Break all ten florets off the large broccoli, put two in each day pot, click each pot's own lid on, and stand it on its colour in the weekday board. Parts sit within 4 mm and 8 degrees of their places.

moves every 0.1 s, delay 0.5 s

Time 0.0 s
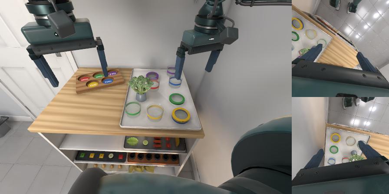C544 R541554333500600499408500462110e606498296 L461546312500600500408500462110e406500262 E479543

hold
R500502500 L500502500
R500507500e500507500 L500507500e500507500
R500515500e500516500 L500515500e500515500
R500522500e500522500 L500522500e500522500
R500527500e500524501 L500527500e499524500
R500526500e500523501 L500527500e499524501
R500523500e500522500 L500523500e499522500
R500521500e500521500 L500520500e500521500
R500521500e500521500 L500520500e500521500
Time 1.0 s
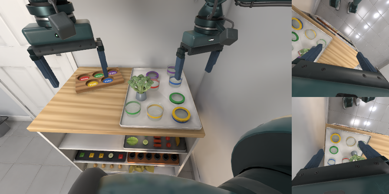C543 R541555333500600499408500462110e606500296 L461546312500600500408500462110e406501262 E479543

R500520500e500521500 L500520500e500521500
R500521500e500521500 L500521500e500521500
R500520500e500521500 L500521500e500521500
R500521500e500521500 L500522500e500521500
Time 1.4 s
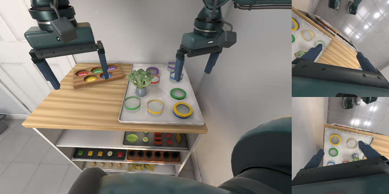C544 R541556333500600499408500462110e606499296 L461548312500600499408500462110e406501262 E479543

R500520500e500521500 L500521500e500521500
R500516500e499519499 L500516500e501519499
R500509500e499513499 L500508500e502513499
L500502500
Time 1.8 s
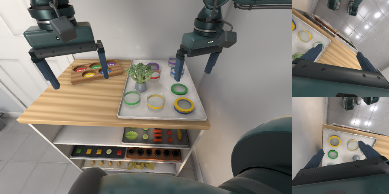C544 R541556333500600499408500462110e606499296 L461548312500600499408500462110e406501262 E479543

hold
hold
hold
hold
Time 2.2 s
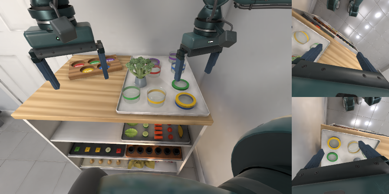C544 R541555333500600499408500462110e606499296 L461547312500600499408500462110e406500262 E479543

B502502497
B508507488
B517514476
B525520464
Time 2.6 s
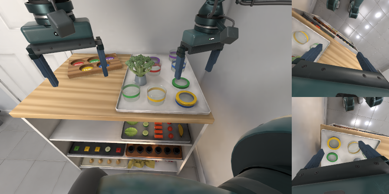C544 R541554333500600499408500462110e606498296 L461546312500600500408500462110e406500262 E479543

B532526454
B538530446
B542532441
B543533439
B542533440
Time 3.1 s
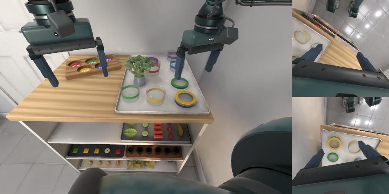C543 R541554333500600500408500462110e605498296 L461546312500600500408500462110e406500262 E479543

B539531443
B535528449
B529523458
B522518468
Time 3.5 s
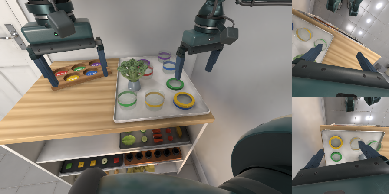C543 R541554333500600500408500462110e605498295 L461546312500600500408500462110e405500266 E479543

B513511480
B505504492
hold
hold
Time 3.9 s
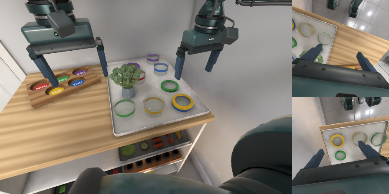C544 R542554333500600499408500462110e606498296 L461546312500600499408500462110e406500262 E479543

hold
hold
hold
R501500500500501500500
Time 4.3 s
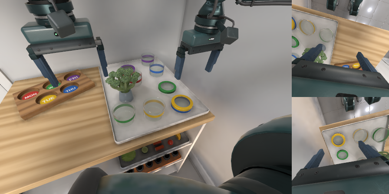C544 R542554333500600499408500462110e606498296 L461546312500600499408500462110e407500262 E479543

R503499501500502500500
R505498502501504501500
R507498503501506502500
R510498503502508502500
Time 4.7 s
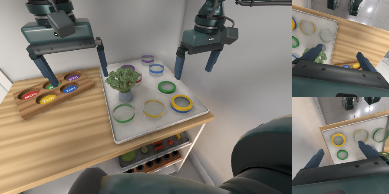C544 R541554333500600499408500462110e606498296 L461546312500600499408500462110e406500262 E479543

R513497504502510502500e509503491
R514497505502512503500e510504489
R516496505502514503500e512507489
R517497505502516504500e514511488
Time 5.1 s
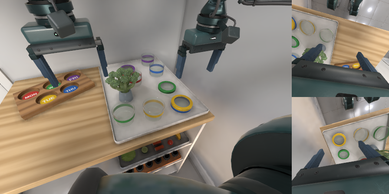C544 R543554334499600500406500466110e607499295 L461546312500600499408500462110e406500262 E479543

R518498505501517505500e515513488
R518500505501518506500e515516488
R518500505501518507500e515518488
R516502505500519507500e515521489
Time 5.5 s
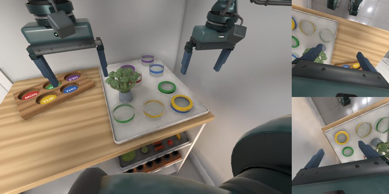C543 R548553336496600503402496480110e611501292 L461546312500600500408500462110e406500262 E479543

R514503504499520508500e513524492
R512505505499520509500e512526493
R509506505498519510500e511528494
R505508505498519510500e508530498
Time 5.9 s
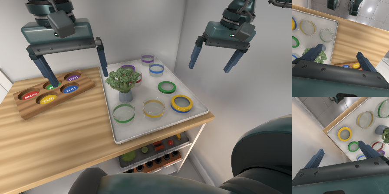C544 R555552338489599507401489505110e617507287 L461546312500600499408500462110e406500262 E479543

R499509505497518510500e505531502
R494509506496517510500
R489509506495516511500e499531511
R483508507494515511500e497534514
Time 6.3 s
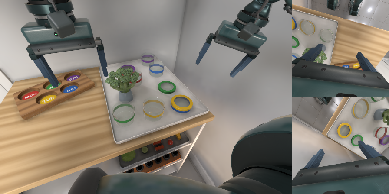C544 R560554340479597510408477532110e623517283 L461546312500600499408500462110e406500262 E479543

R478507506494513510500e492531519
R473506507493513508500e489526521
R469505505491513507500e485520525
R467503503488515506500e482515527
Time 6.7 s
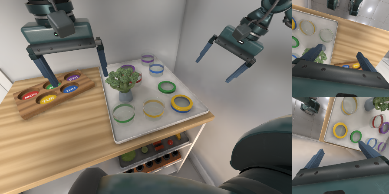C543 R560557342469594512421468553110e625529284 L461546312500600499408500462110e406500262 E479543

R466501501485517506500e481510526
R465499499482518505500e480505526
R465497496480519503500e478500526
R466494494480520500500e477494526
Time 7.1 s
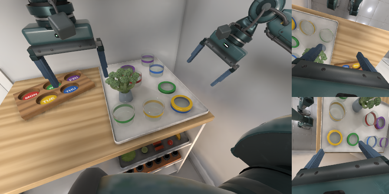C543 R549560345458590510441464572110e622542291 L461546312500600499408500462110e406500262 E479543

R468493494480521498500e479488523
R470492493482521495500e480484521
R472491493483521493500e479480520
R475490493485521491500e479479519
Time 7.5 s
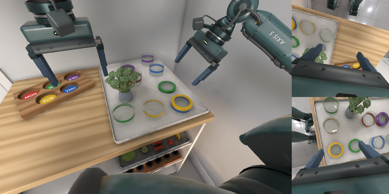C543 R535560344454589500462480590110e614546301 L461545312500600500408500462110e406500262 E479543

R478490494487521490500e479476515 Le500499500
R481490495490522489500e481474512
R484489496492522488500e481473510
R488489497493522488500e482471507
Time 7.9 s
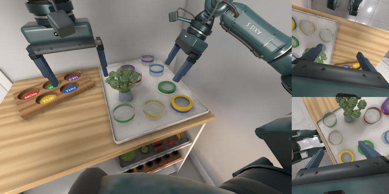C544 R522557341457590490491507599110e605542311 L461546312500600499408500462110e406500262 E479543

R491489497495522488500e484470504
R493489498497522489500e485471502
R495489499498522489500e487472500
R497490500499522490500e488473498
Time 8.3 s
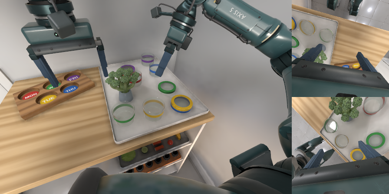C544 R513553339468594486524522594110e596533318 L461546312500600499408500462110e406500262 E479543

R499490501500520490500e489475497
R500490502501519491500e490477496
R501490502502518493500e491478495
R502491501502516494500e494481494
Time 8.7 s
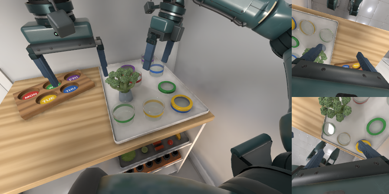C543 R510548338480597489556520580110e589521320 L461546312500600500408500462110e406500262 E479543

R502492501502514495500e494484495
R502493502502512495500e494486495
R502494502502509496500e496489496
R502495501501507497500e497491496
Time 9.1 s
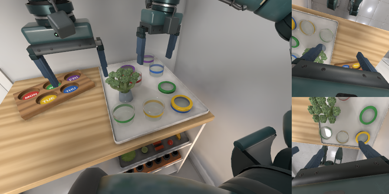C544 R510544339491599494579510560110e584510319 L461546312500600499408500462110e406500262 E479543

R501497501501505498500
R501498501
hold
R500500500
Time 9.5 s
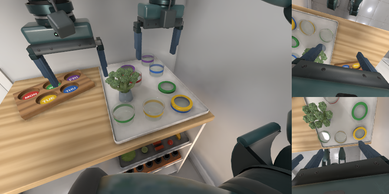C543 R510541339497600498589503545110e582503316 L461546312500600499408500462110e406500262 E479543

hold
hold
L500503503496495497492
L500505507492490493500
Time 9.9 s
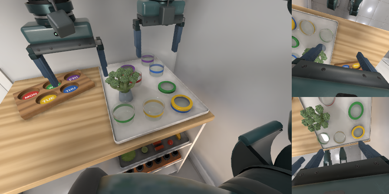C544 R511540340500600500592500538110e581500315 L461546312500600499408500462110e406500262 E479543

L499508511488485489500
L498509513486483487500
L499510514485481486500
L499509515485481486500
L500509515485481486500
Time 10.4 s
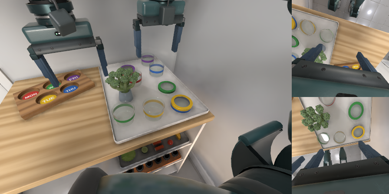C543 R511540340500600500592500538110e581500316 L461546313503600496409501458105e406500262 E479543

L500508516486481485500
L500508516487480484500
L499508517487480483500
L499508518489481483500
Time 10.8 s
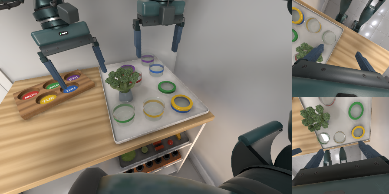C544 R511540340500600500592500538110e581500315 L460550318521596482421506439102e406508267 E479543

L500507519490481482500
L500506520492480481500
L499506520493480480500e487524495
L498506521495481480500e486524491
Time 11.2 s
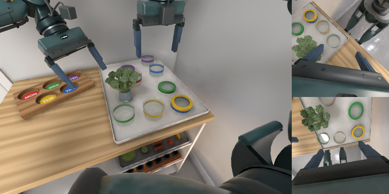C544 R511540340500600500592500538110e581500315 L460553324547584473443506418102e406517270 E479543

L498506521496481480500e486526491
L498506521496480480500e485527488
L497508521497480480500
L496519520499482482500
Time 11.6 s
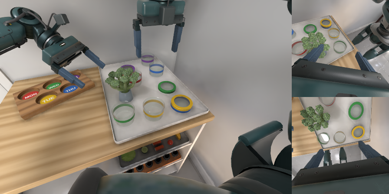C544 R511540340500600500592500538110e581500315 L460556333577561481473504404102e403528271 E479543

L496532517500485484500
L497543514501488487500
L498546511502491491500
L499539507502493494500
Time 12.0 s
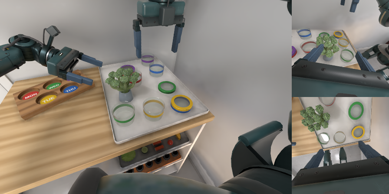C543 R511540340500600500592500538110e581501315 L459559341592539499498503400102e397538267 E479543

L499528505501495496500
L499515502
hold
hold
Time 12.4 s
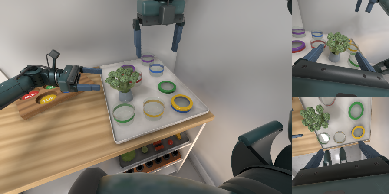C544 R511539340500600500592500538110e581500315 L458573348596515522522500402102e395553263 E479543

hold
hold
L513502503
L527505506
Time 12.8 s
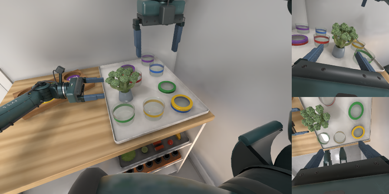C544 R511539340500600500592500538110e581500315 L457583350596510527528500404102e398562262 E479543

L538507508e517503512
L538508509e518502512
L536507509
L532506508
L527504507
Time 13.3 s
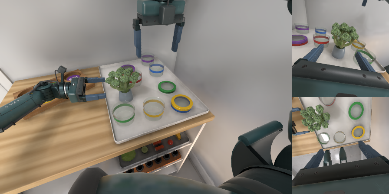C543 R511539340500600500592500538110e581500315 L458583350596511528528500404102e398562262 E479543

L521503506
L512502504
hold
L500500500
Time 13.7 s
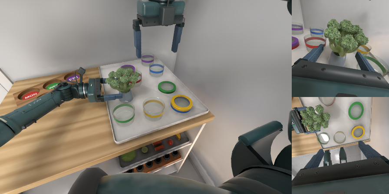C544 R511540340500600500592500538110e581501315 L475586355596511527527500404102e406564267 E479543

L500500500500500500460
L500500500500500500460
L500500500500500500460
L500500500500500500460
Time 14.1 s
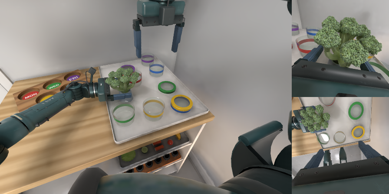C544 R511540340500600500592500538110e581501315 L483587357596511527527500404102e411566271 E479543

L500500500500500500460
L500500500500500500460
L500500500500500500460
L499500500500500500465
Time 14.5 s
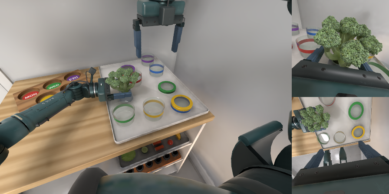C544 R511540340500600500592500538110e581501315 L483587357596511527527500404091e412566271 E479543

hold
hold
hold
hold
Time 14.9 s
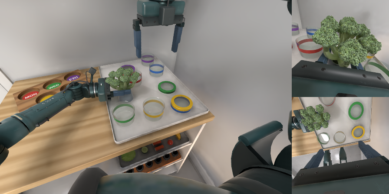C544 R511540340500600500592500538110e581501315 L483588357596511527527500404052e412566271 E479543

hold
hold
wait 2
R495500503499507500460 L501489500
R490500507499515500460 L502478500
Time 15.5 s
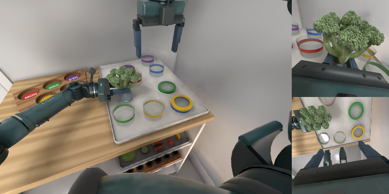C544 R511540340500600500592500538110e581500315 L483588357596511527527500404033e412566271 E479543

R485500511498521500460 L502465500500498500500
R482501513497525500460 L501462498500496499500
R480501514497527500460 L499469492500489499500
R480500514498527500463 L496484487500481500500
R480500514498527500500 L495496482500476500500
R480500514497528501500 L495501481501475499500
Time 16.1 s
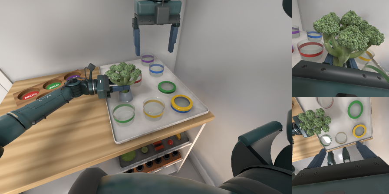C544 R509540341500600499596500529097e578500316 L483583357596511527527500404033e410564271 E479543

R480500515497528501500 L496503482501475499500
R480501515498527501500 L495503483500477500500
R482509513498523501500e481500502 L495502486500482500500e491492492
R486518510499519501500 L496502490500488500500e496497496
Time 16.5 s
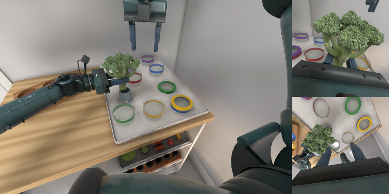C544 R500540347499600496599500487056e569499318 L483572353588511546546500411033e399559265 E479543

R492523506500511500500 L499502495500493500500e498500498
R497523502500504500500
R500515500
hold
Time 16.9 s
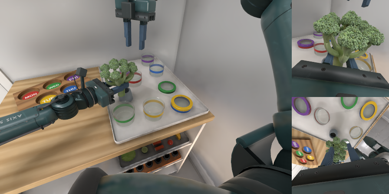C544 R493540352496600493589500454042e559498319 L481573347570510571571500430033e390557255 E479543

hold
hold
hold
R499508498500499499500
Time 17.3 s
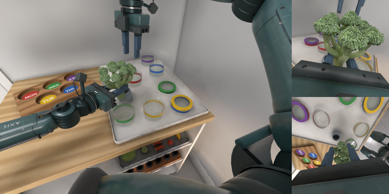C544 R489548355494600493579500439042e556501321 L480573344561510579579500439033e389556254 E479543

R498516497499498497500
R498521497
R498520498
R500517498 L500499500
R500514498
R500509499
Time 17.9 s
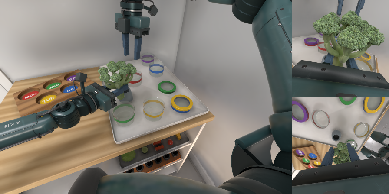C544 R489551355495600493579500439042e556501321 L480573344561510579579500439033e389556254 E479543

hold
hold
R500499500500500500479
hold
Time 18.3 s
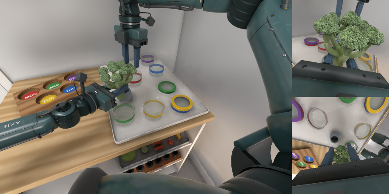C544 R488559354497600492580498440042e556504322 L480573344561510579579500439033e389556254 E479543

hold
hold
hold
hold
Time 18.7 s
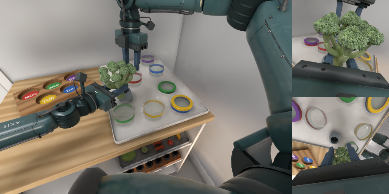C544 R488561354497600492580498440042e556505323 L480573344561510579579500439033e389556254 E479543

R500494500
R501488500
R501478501
R501468501
R500458501500499500500
R500457502501497499500
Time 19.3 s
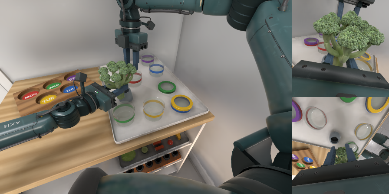C544 R488561354497600492580498440031e556505323 L480573344561510579579500439033e389556254 E479543

R501475509503490498500
R501500518506483497500
R501524523508478496500
R501536525510476497500
